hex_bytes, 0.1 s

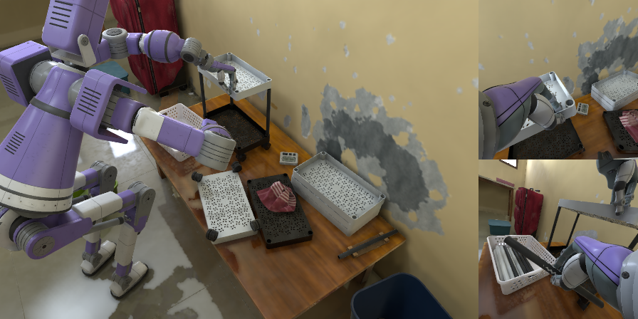R -175 974 1147, -26 90 34, 22 -29 93, 10, tips 15 35 124, 22 59 125, 4 60 125, -12 60 121. L -53 812 1231, 23 93 -29, -86 5 -51, 0, tips 15 -37 124, 21 -49 125, 4 -49 124, -12 -48 120. Base. Camera 1164, -2 69 72, 100 3 0

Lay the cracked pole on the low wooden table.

8327F8837890793779FFF800800800800800800800800800800800800800800800800800800FFF800800800800800800800800800800800800800800800
